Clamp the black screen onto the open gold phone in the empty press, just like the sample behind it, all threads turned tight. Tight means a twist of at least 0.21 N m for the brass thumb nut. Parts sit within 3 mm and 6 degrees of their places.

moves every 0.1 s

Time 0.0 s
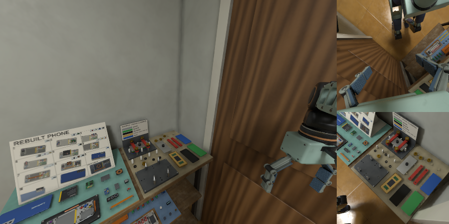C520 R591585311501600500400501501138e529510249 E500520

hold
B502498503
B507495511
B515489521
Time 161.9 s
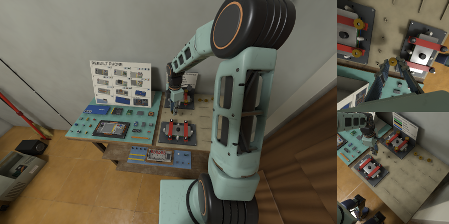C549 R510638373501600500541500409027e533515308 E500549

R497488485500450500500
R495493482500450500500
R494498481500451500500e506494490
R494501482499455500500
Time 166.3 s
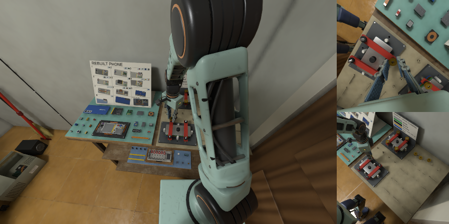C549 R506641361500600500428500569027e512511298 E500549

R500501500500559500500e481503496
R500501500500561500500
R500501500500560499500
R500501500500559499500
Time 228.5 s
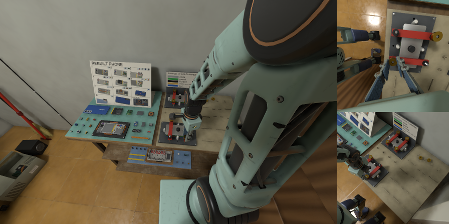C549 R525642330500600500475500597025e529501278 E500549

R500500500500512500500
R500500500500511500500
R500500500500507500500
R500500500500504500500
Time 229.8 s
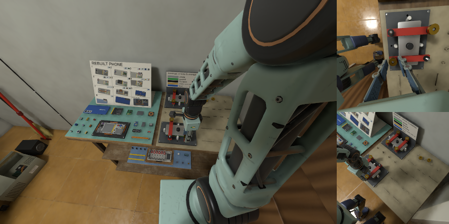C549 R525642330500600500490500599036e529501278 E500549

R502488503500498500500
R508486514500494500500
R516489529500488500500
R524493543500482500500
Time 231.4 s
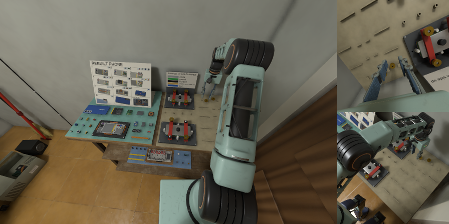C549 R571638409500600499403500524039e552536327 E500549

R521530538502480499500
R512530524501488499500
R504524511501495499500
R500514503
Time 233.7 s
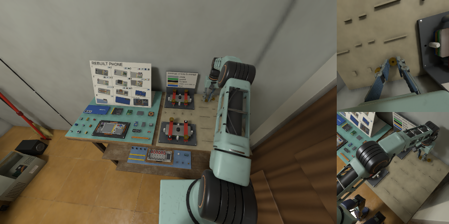C549 R576654417501600499400501509025e556556337 E500549

hold
hold
R500492500500497500500
R499483499500492500500
R496471495500478500500
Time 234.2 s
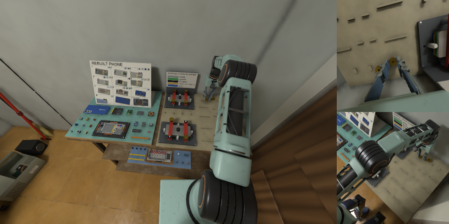C549 R576651417501600500400501504025e556554336 E500549

R491463489500463500500
R484461480500452500500
R477468470500447500500
R471480463499446500500
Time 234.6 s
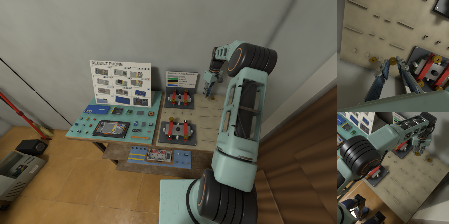C549 R569636409501600501419501442025e556538327 E500549

R468489459499445500500
R466496458499445500500
R467499458499446500500e505476472
R467500457498445501500e505479473
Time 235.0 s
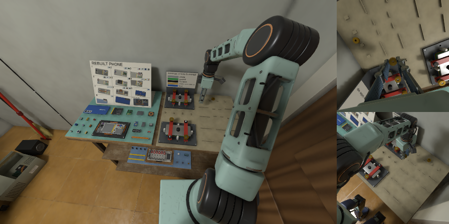C549 R555633392502600501487501401025e557523314 E500549

R467500457498445501500e503480475
R466500458499445500500e501482476
R467500458499446500500
R467501458499446501500
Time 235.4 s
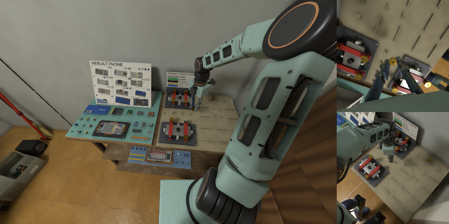C549 R540634373502600501564499423025e557515302 E500549

R469502461499450501500
R475504468499460500500
R482505477499472500500
R490505488499485501500
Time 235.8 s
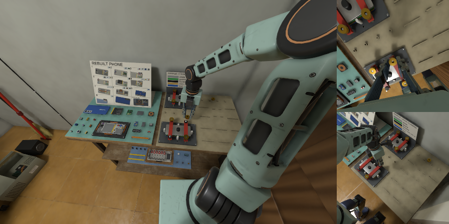C549 R530635360502600501596498473025e556511296 E500549

R497504497500495501500
R500502500
R500501500500500500500
R500500500
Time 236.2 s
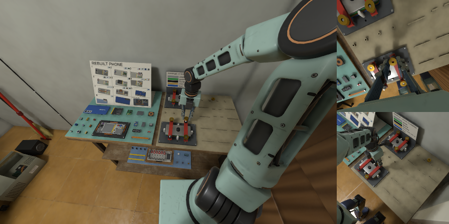C549 R528636359501600501598499478025e556512296 E500549

hold
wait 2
R500501500
R501502500
R500504500
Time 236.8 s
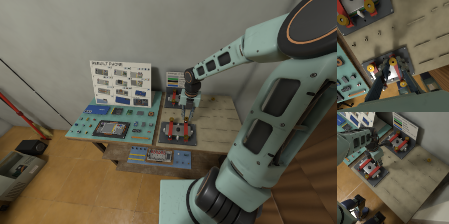C549 R529637359501600501597499478025e556512297 E500549

R500505500
R500505500
R500504500
R500505500
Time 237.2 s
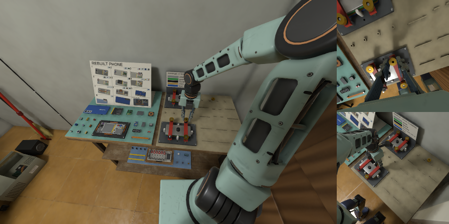C549 R529639359501600501597499478025e557512298 E500549

R500504500
hold
hold
R500500500500516500505
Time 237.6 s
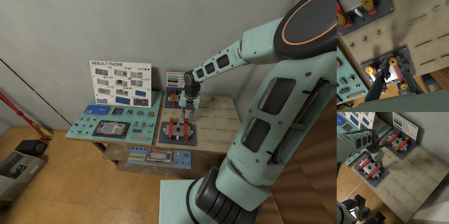C549 R529640359501600501597499478025e557513299 E500549

R500500500500534500500
R500500500500547500500
R500500500500555500500
R499500500500558500500
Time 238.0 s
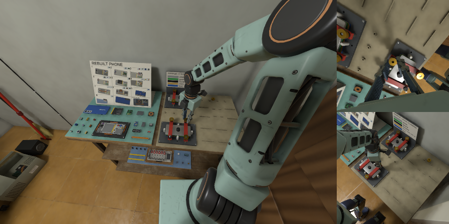C549 R529640359501600500555500416025e551511298 E500549

R499500500500558499500
R499500500500559499500
R499500500500559500500
R499500500500561500500
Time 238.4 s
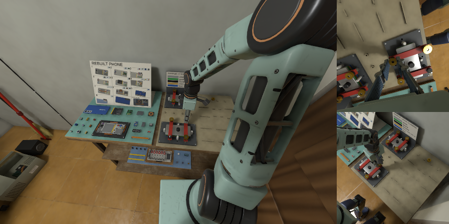C549 R529640359502600500470500405025e543509298 E500549

R499500500500560500500
R499500500500559500500
R499500500500560500500
R499500500500559500500
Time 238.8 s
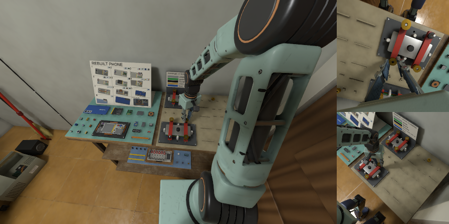C549 R529640359501600499407501464025e538509298 E500549

R500500500500560500500
R500500500500559500500
R500500500500559500500
R500500500500560500500
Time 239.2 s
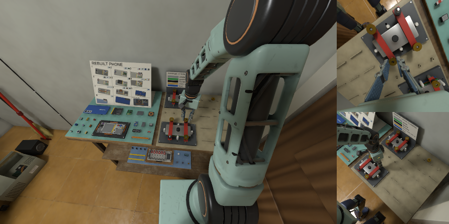C549 R529640359500600499408500539025e533508297 E500549

R500500500500561500500
R500500500500559499500
R500500500500560499500
R500500500500560500500e492500499
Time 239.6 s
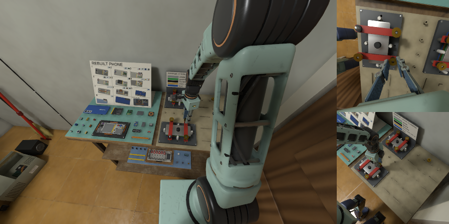C549 R528640359500600500485500599025e528508297 E500549

R500500500500561500500
R500500500500559500500
R500500500500559500500
R500500500500551499500
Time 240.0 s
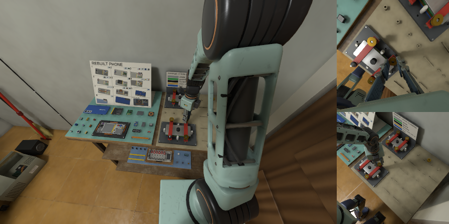C549 R528640359499600500558500581025e523509296 E500549

R500500500500540499500
R500500500500523500500
hold
R500500500500501500500
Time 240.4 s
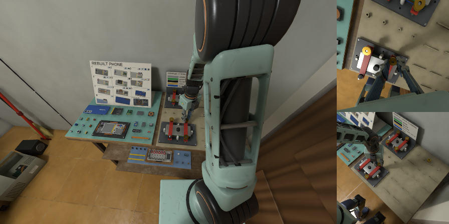C549 R528640359500600501585500553025e520509296 E500549

hold
R500500500500498500510
R500500500500484500500
R500501500500468500500
R500500500500453500500
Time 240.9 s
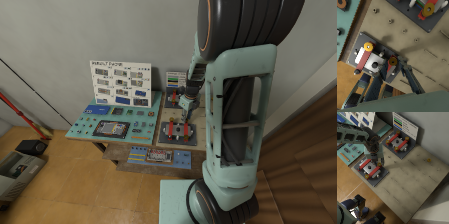C549 R528640359500600500569500572035e522509296 E500549

R500500500500445500500
R500500500500440500500
R500500500500440500500
R500500500500440500500
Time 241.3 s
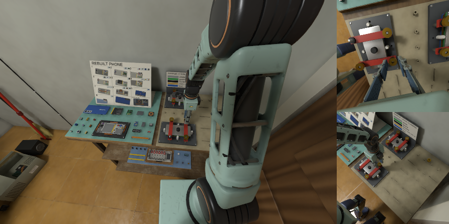C549 R528640359500600500491500600035e527508297 E500549

R500500500500441500500
R500500500499441500500
R500500500499440500500
R500501500500440501500
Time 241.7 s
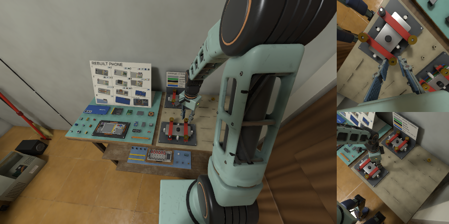C549 R528640359501600499417501556035e532508297 E500549

R500501500500440501500
R500501500500440500500
R500500500500441500500
R500500500500440500500
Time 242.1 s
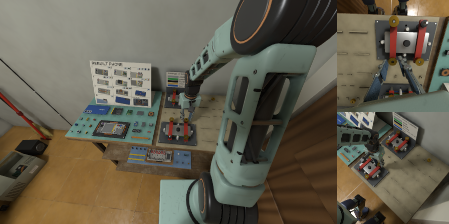C549 R528640359501600499405501470035e537509298 E500549

R500500500500441500500
R500501500500440501500
R500501499500440501500
R500500499500441500500e518503501
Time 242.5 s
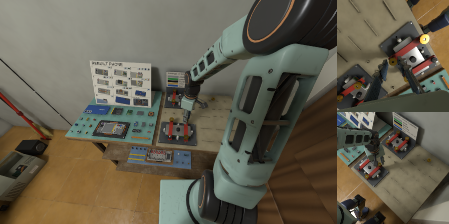C549 R529641359501600500463500407035e542510298 E500549

R500500500500440500500
R501500501500440500500
R500501500500440501500
R499500500500441501500
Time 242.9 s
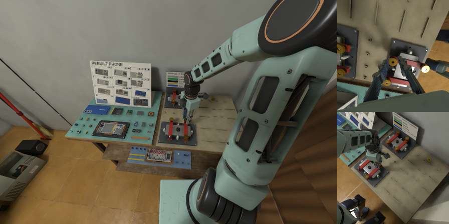C549 R529641359501600500540499408035e550511299 E500549

R500500500500442500500
R500500500500449500500
R500501500500461500486
R500500500500493500500
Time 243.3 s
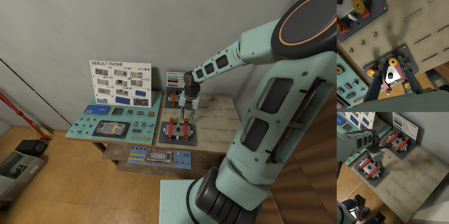C549 R529641359501600500595499470034e557514300 E500549

R500500500500525500500
R500500500500545500500
R500500500500556500500
R500500500500560500495
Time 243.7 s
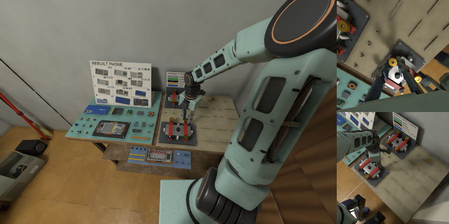C549 R529641359501600500565499424025e552512299 E500549

R500500500500561500500
R499500500500559500500
R499500500500560500500
R499500500500560500500
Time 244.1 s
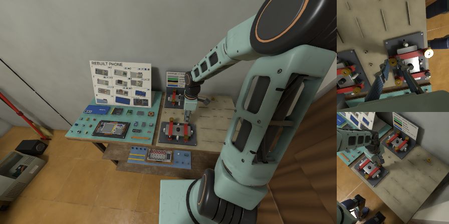C549 R529641359500600500481500402025e544510298 E500549

R499500500500560500500
R499500500500560500500
R500500500499560500500
R500500500499559500500
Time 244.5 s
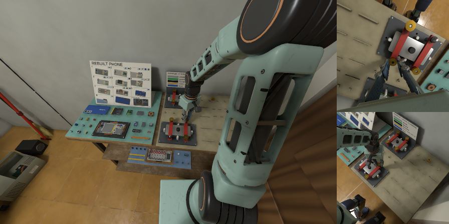C549 R529641359500600500411500454025e538509298 E500549

R499500500500559500500
R499500500500560500500
R500500500500561500500
R500500500500560500500
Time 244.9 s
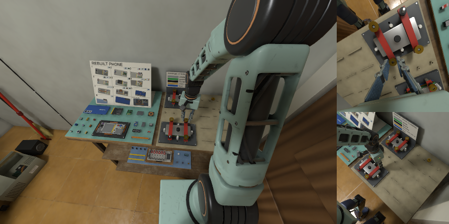C549 R528641359500600500409500541025e532508297 E500549

R500500500499559500500
R500500500499560500500
R500500500500559499500
R500500500500561499500
